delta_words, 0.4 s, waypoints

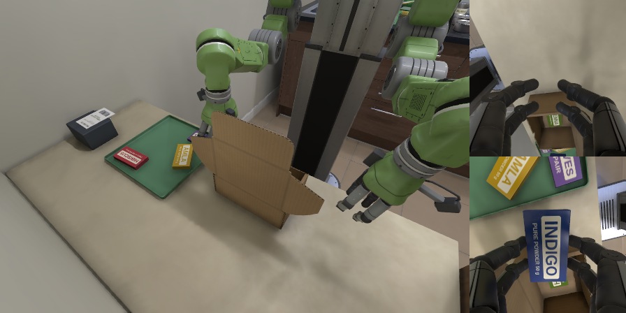R -44 421 469, -1 100 1, 75 0 66, 51, tips 18 -34 146, 18 34 146, -18 33 146, -18 -34 146. L 244 393 246, -15 98 14, -70 0 -72, 25, tips 18 21 147, 18 -21 146, -18 -21 146, -18 21 146. Base. Camera 542, -1 71 70, 100 2 0

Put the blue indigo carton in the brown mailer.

R right 105 down 11 near 85 ccw 14 close 15t500516496i500476494m500476494r500524494 L right 0 tipaway 0 open 1t500500500i500500500m500500500r500501500 B500500500
